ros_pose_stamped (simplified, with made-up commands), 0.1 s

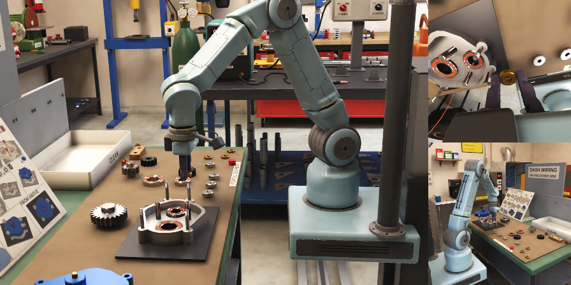R 440 240 114, 0 0 -100, -6 -100 0, 26. Base. Camera 208 1418 563, 13 -95 -30, -99 -12 -3
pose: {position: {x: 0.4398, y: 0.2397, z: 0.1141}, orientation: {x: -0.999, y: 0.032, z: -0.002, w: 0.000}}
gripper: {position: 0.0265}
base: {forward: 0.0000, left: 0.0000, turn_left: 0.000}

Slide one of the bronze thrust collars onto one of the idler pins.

pose: {position: {x: 0.4613, y: 0.2844, z: 0.1241}, orientation: {x: -0.999, y: 0.034, z: -0.002, w: 0.001}}
gripper: {position: 0.0000}
base: {forward: 0.0000, left: 0.0002, turn_left: 0.000}
